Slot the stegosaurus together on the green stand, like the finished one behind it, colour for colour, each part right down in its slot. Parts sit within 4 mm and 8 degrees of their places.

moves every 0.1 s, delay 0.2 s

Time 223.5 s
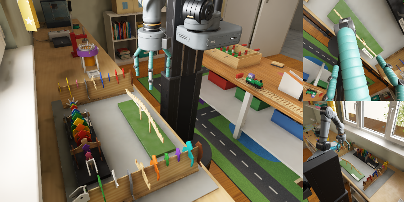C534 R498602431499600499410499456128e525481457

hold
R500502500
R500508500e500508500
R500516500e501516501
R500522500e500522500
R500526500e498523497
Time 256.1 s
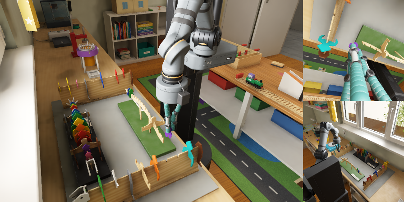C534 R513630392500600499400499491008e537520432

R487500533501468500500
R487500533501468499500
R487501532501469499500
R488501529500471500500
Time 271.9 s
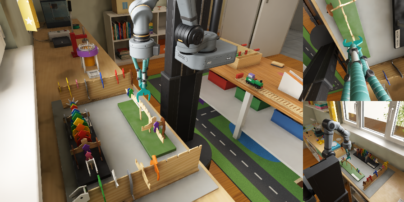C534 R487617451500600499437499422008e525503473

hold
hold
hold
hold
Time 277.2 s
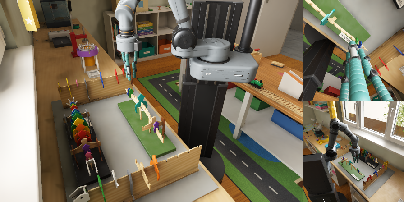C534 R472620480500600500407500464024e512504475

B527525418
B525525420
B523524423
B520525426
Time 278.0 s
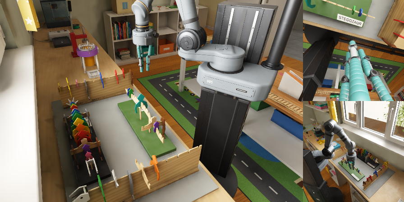C534 R490620502500600500401500511024e523504479

B508517452
B505514459
B504512465
B503509473
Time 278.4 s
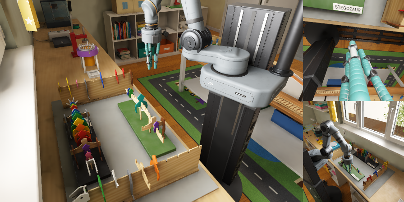C534 R500620509500600500404500526024e529504481

B502507481
B501504489
hold
hold
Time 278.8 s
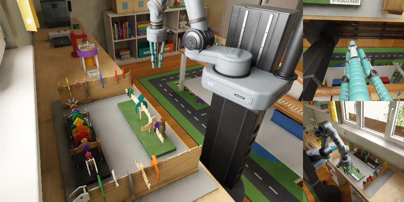C534 R506620512500600500406500534024e533504482

hold
hold
hold
R499498501500502500500
R496495502500506500500
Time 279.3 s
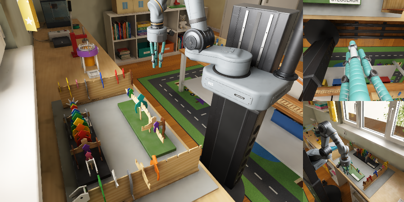C534 R506620512500600500406500534024e534504482

R491495506500515500500
R486496509500523500500
R483498511500528501500
R482500512500531501500
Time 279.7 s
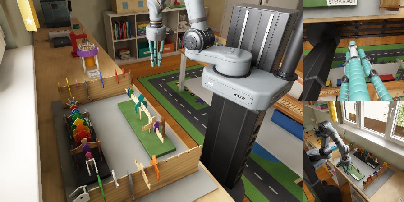C534 R505619513500600500408500540024e533504482

R481500512500533501500
R481500513500533501500
R481500512500532501500
R481500513500532501500
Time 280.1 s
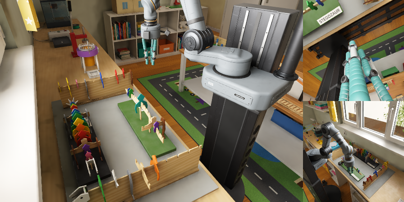C534 R496618519499600500439500579024e528506485

R481500513500533501500
R481500513501533501500
R481500512501532501500
R481500512500532501500
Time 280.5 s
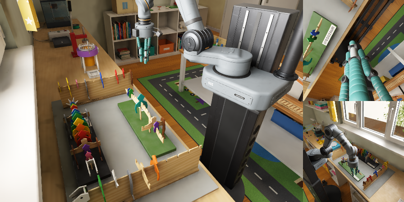C534 R488618524498600500484500599024e522510488

R481500513500533501500
R481501513501533501500
R481508513501533501500
R481517513501532501500
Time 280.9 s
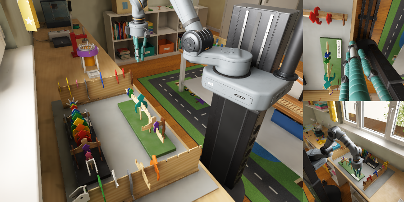C534 R481618529497600501526500596024e516514491

R481529513501532501500
R482538513502531501500
R485538510502525501500
R489533507501518501500
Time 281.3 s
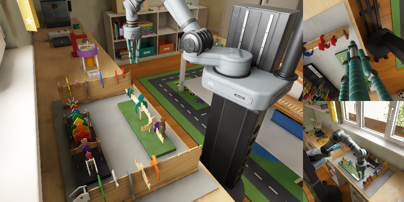C534 R472625535498600503573500568024e509523495

R494522504501510502500
R498512502
R500504500
R500501500500500500500
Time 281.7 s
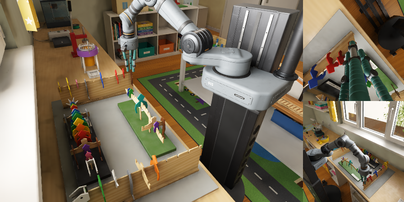C534 R467639539498600504590500545024e503533499

R500500500
hold
R500500500500500500476
hold
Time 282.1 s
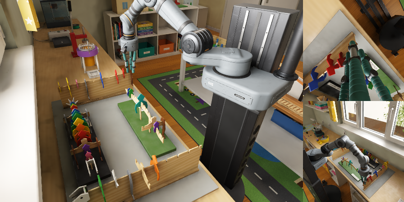C534 R467640539497600505590500544024e502533499

R501500500
hold
hold
hold
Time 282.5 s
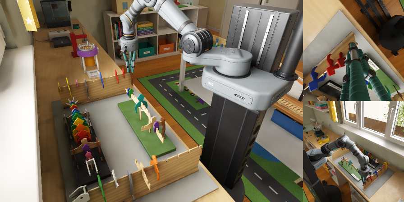C534 R467640539497600505590500544011e502533499

hold
hold
hold
R500495500
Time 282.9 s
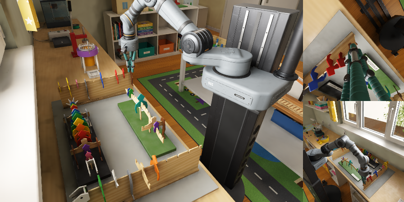C534 R467640539497600505590500544009e502533499

R500489500
R500479500
R501470497
R503465486
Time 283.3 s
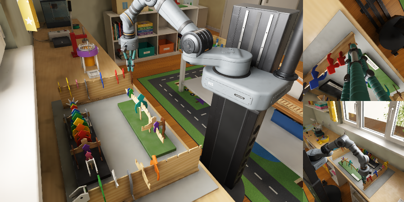C534 R467638539497600505590500544008e503532499

R506464471
R509463454
R511463441499500498500
R513464435
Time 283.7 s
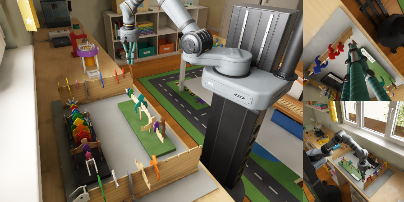C534 R468624533497600505590501544008e507522491

R513466435
R513472435
R513480435498500498500
R513489435
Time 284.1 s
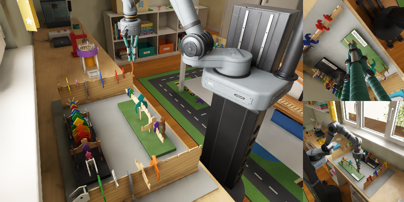C534 R473608506497600505590500544008e517509469

R513496435
R513499435499500498500
R512500435
R512502435
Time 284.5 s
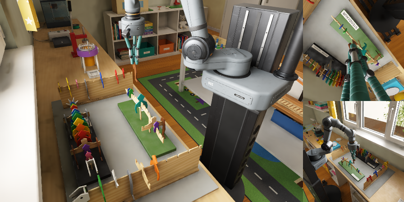C534 R479602478498600504590500544008e527503450

R512505436498500499500
R513512437
R512520438
R511527441499500499500
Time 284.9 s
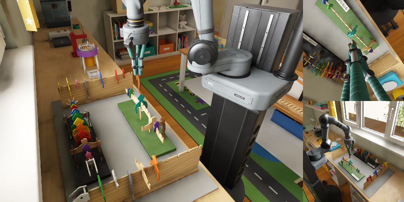C534 R484603450499600503590499544008e535501435

R510530447
R506524464
R503515483
R501506495
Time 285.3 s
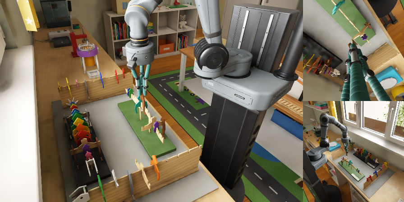C534 R489614425501600502590498544008e534503423

hold
hold
R500500500
R500502500
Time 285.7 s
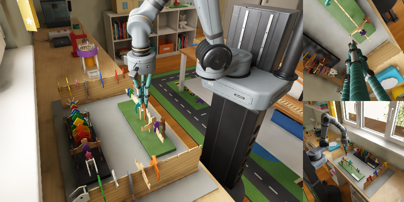C534 R490618420501600501590499544008e532503421

R500509500
R500517500
R500526500
R500532500500500500500
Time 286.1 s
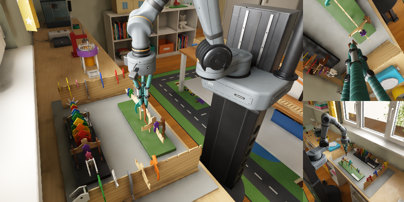C534 R490620420501600501590499544008e531504420

R500532500
R500529500500500500500
R500523500
R500518500
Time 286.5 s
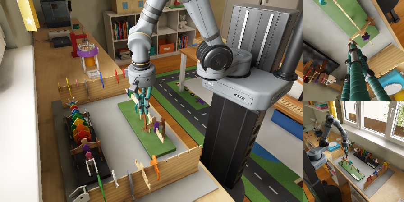C534 R490633420502600502590498544008e520509419

R500514500
R500512500
R500511500
R500510500
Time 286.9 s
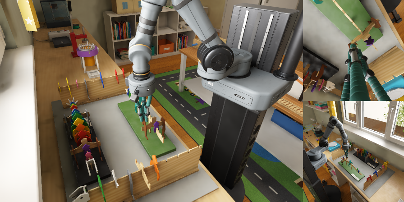C534 R490641420501600501590498544008e513513419

R500510500
R500510500
R500509500500500501500
R500507500499500502500
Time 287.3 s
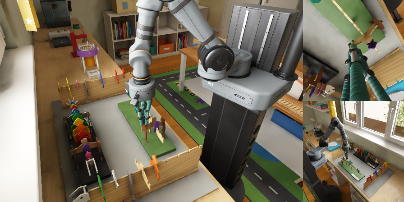C534 R490646420502600501590498544008e509517419

hold
R499499500
hold
hold
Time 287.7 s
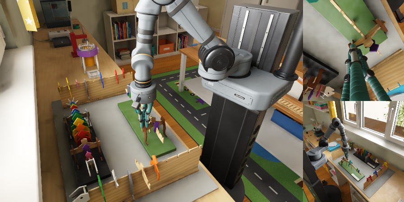C534 R490649420499600501590500544008e507518419

R500500500
hold
R500500500500500500516
hold
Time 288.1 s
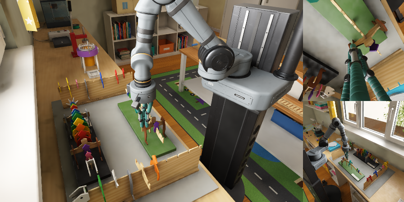C534 R490649420500600501590500544008e507518419

hold
hold
hold
hold
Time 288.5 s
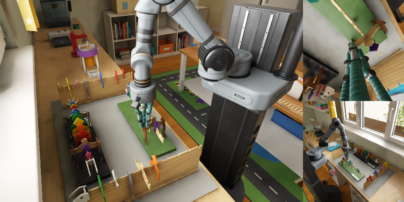C534 R490649420500600501590500544020e507518419

R500498500
R500490498
R500479494
R501463482
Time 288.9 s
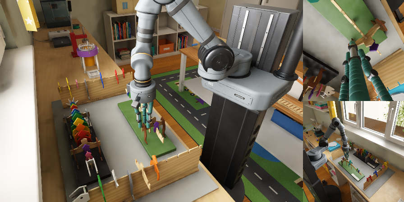C534 R490648420500600501590500544024e507518419

R501452467
R501460453500500500500
R501475445
R500489443
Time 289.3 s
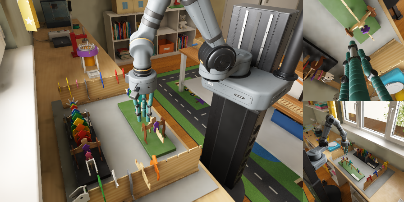C534 R490631410499600501590501544024e521509415

R500496442
R500500442499500500500
R500501442
R500505444
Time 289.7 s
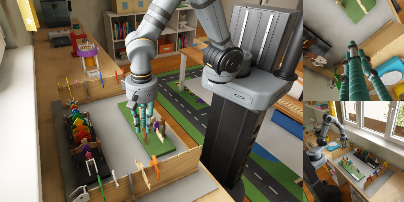C534 R490626385500600501590500544024e528509402

R500511448
R500522461
R500530476
R499525490498500501500
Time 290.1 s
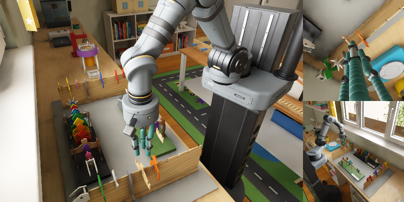C534 R490630362500600501590500544024e527515388

R499515497
R500507501
R500502501
hold
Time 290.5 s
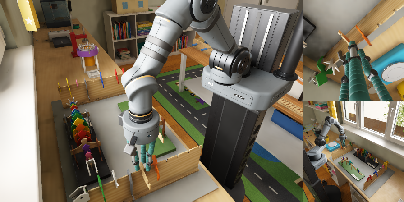C534 R490639357499600500590501544024e524522381

hold
R500500501500500500476
R499501500
R499501500
hold
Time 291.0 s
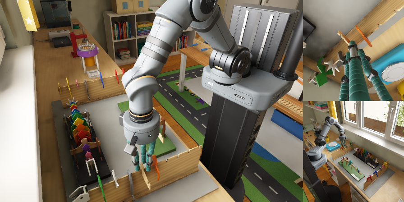C534 R490639358499600499590501544024e523522382

hold
hold
hold
hold
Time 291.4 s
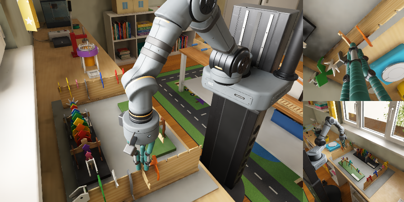C534 R490639358499600499590501544011e523522381

hold
hold
R499499500
R499494500
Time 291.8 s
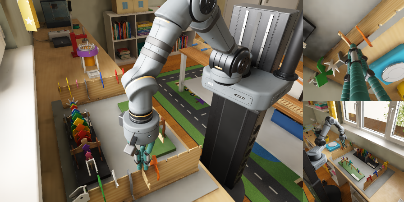C534 R490639358499600499590501544009e523522381

R500487500
R500474500
R500463502500499500500
R498458513500495500500
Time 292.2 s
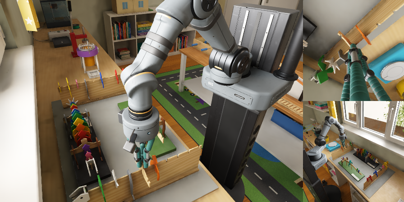C534 R490635358499600499590501544008e524521382

R498459527500489500500
R497467543500483499500
R495478555501478499500
R494489561501476499500
